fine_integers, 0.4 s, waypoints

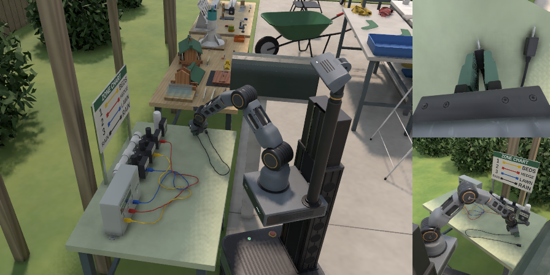R 337 -504 856, 9 -45 -89, -98 -19 0, 13. Base. Camera 752 1290 2061, -21 -80 -56, -97 25 2
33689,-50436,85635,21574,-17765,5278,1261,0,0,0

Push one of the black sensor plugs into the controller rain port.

36635,-44912,91635,22674,-16601,5563,0,-11,0,5
